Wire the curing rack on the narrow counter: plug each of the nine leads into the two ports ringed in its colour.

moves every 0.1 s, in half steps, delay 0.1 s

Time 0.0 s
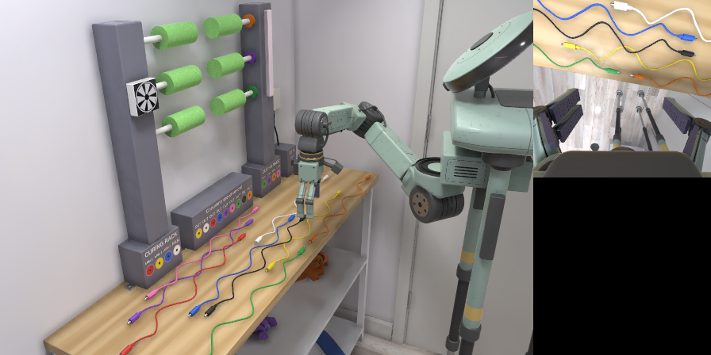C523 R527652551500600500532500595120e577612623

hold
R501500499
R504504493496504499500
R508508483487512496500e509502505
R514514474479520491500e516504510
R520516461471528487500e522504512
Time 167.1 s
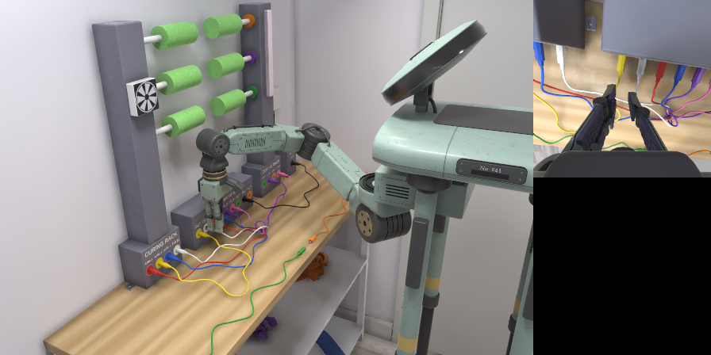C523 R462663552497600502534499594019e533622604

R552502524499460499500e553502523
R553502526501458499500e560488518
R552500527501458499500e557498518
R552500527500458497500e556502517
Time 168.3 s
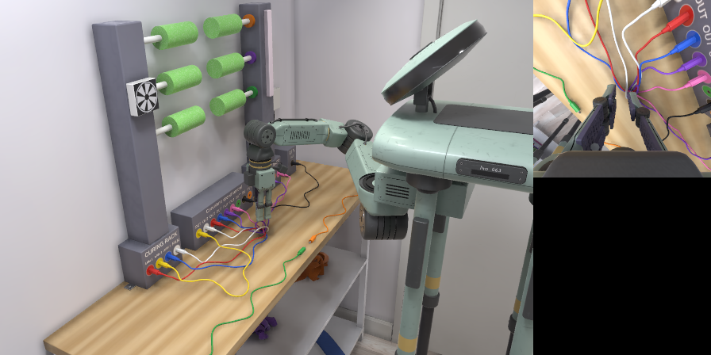C523 R493663567498600499450500587019e569624614

R552502524501460499500e564500497
R550502526500460497500e564498494
R550502526499460499500e566494489
R544500523499462499500e561496489
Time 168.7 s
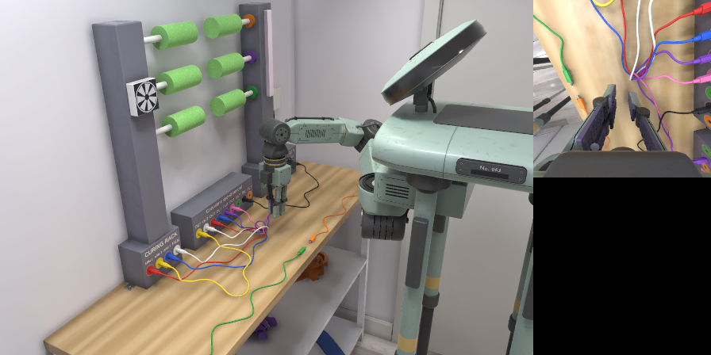C523 R503664573499600499428500569019e582624613

R539502520500468500500e548504490
R527500515501478499500
R517500508
hold
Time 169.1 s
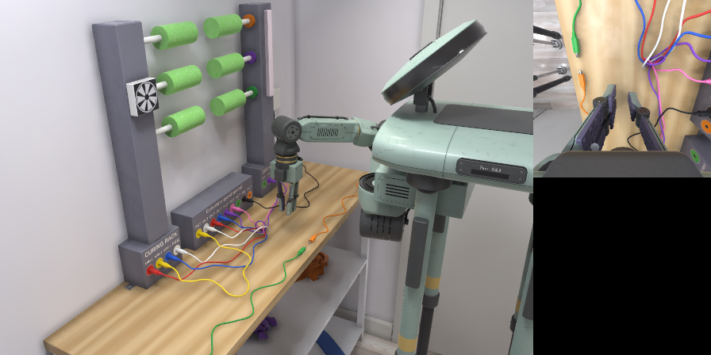C523 R511664577499600499414500551019e593625612

R501500501500500500500
hold
hold
B499500500
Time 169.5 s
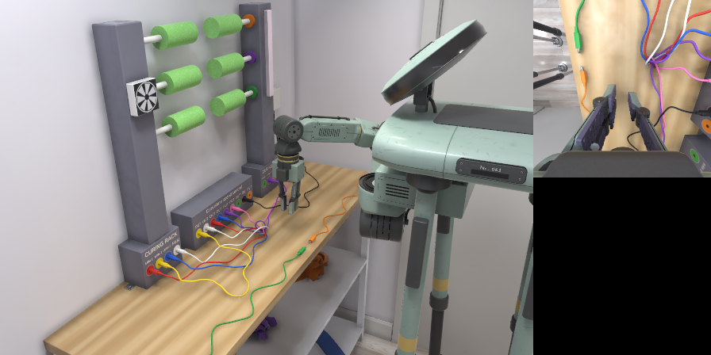C523 R512664577499600499413500550019e594625612

B489500500
B474500501
R503498497 B459500501
B452500501
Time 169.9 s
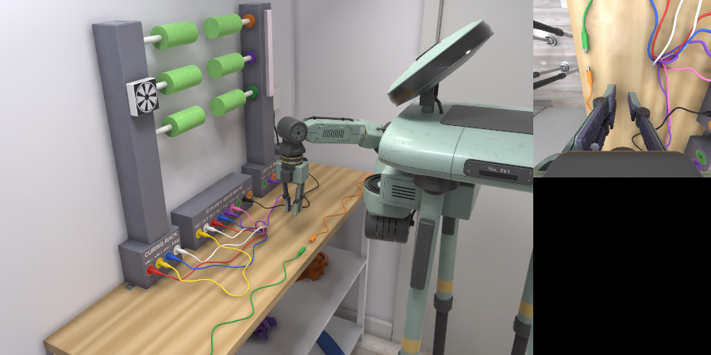C523 R517664574500600499413501550019e597625609

B456500501
B469500501
hold
hold
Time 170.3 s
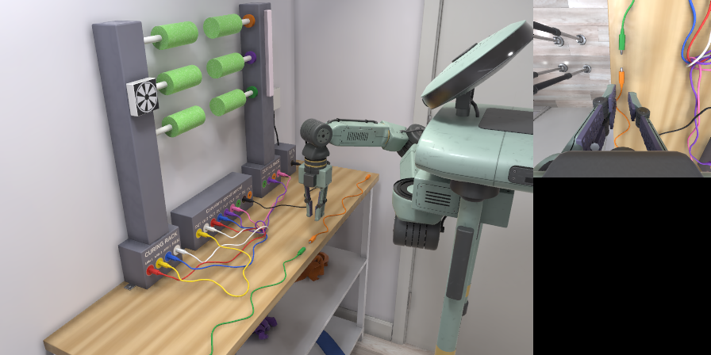C523 R532664565499600499413500550019e612625601

hold
hold
hold
hold
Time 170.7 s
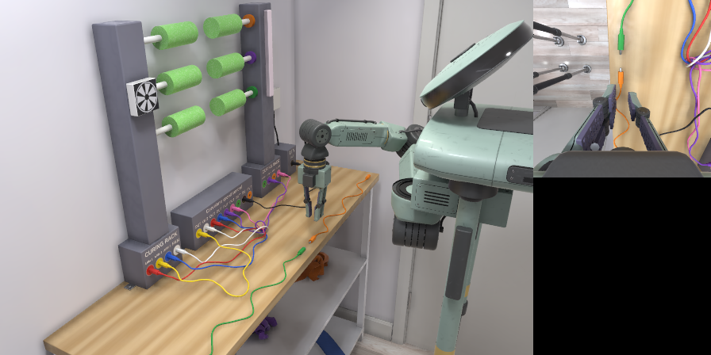C523 R531664566499600499413500550019e612625601

R501524499
R503548497
R501564496
R500560497e506526506
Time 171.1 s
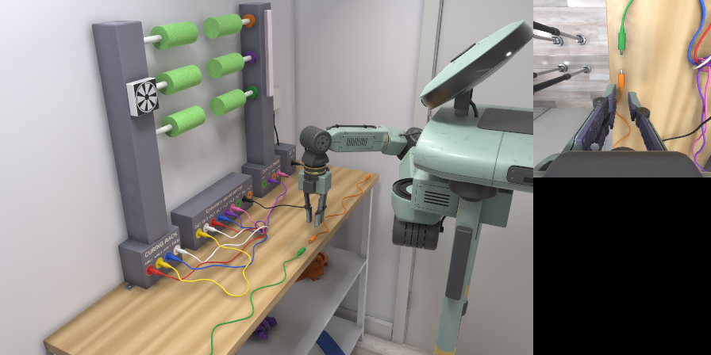C523 R531670566499600499413500550019e612628601

R500552497e507522504
R501542499e506518503
R501528499e503516503
R500520500e506510503
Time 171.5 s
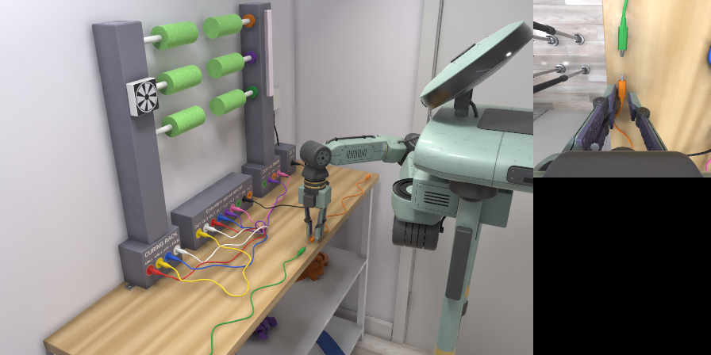C523 R531680565500600499413500550019e613633602

R500510500
R500506500
hold
hold
R500500500499500501481
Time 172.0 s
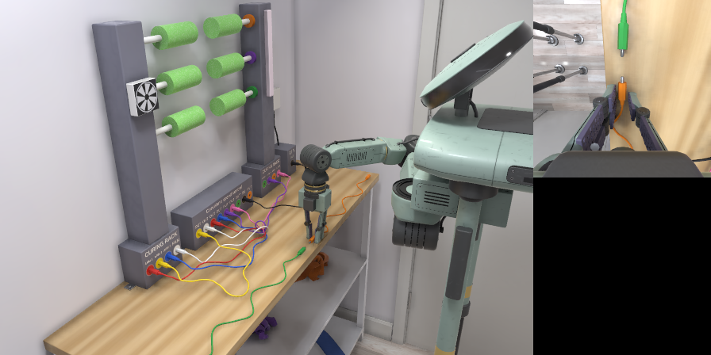C523 R531682565499600499413500550019e613634602

hold
hold
hold
hold
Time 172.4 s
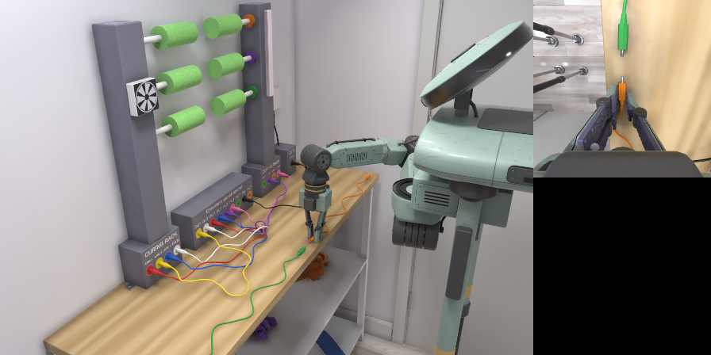C523 R531682565499600498413500550012e613635602

hold
hold
hold
R500478500
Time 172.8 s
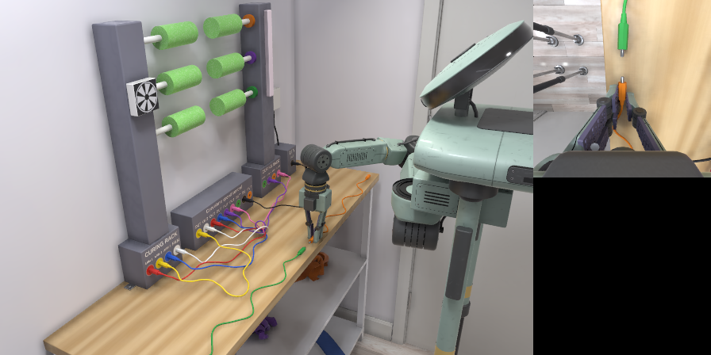C523 R531682565499600498413500550011e614635602

R499452501500502500500
R496424507500512500500e494456492
R490416513500522500500e495444487
R484430523500532500500
